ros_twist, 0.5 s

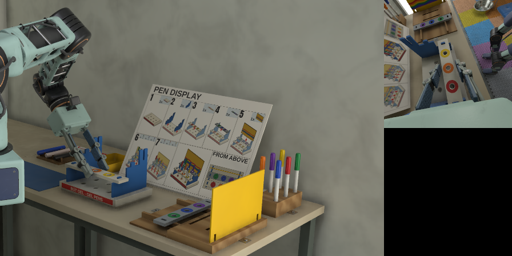R 422 372 64, 25 -63 -73, -93 -35 -1, 45. Base. Camera -196 -1159 567, 50 84 -23, 86 -50 5

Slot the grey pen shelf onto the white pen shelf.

twist: {linear: {x: -0.005, y: -0.009, z: 0.053}, angular: {x: 0.00, y: 0.00, z: 0.09}}
gripper: {position: 0.045}
cmd_vel: {linear: {x: 0.000, y: 0.000}, angular: {z: 0.000}}
